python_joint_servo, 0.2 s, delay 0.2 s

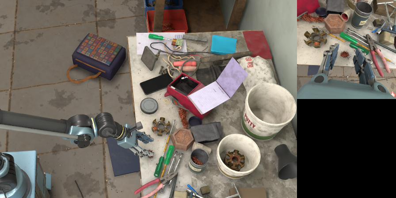R joints -11 3 130 -16 49 -156, 881 63 79, 67 -9 -73, -13 -99 0, 56. Camera 736 -712 1748, 9 52 -85, 99 -10 4
arm.servo_j([-0.185, 0.045, 2.271, -0.284, 0.854, -2.715])
arm.gripper.move(0.056)

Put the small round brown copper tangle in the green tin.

arm.servo_j([-0.172, 0.161, 2.387, -0.273, 0.853, -2.731])
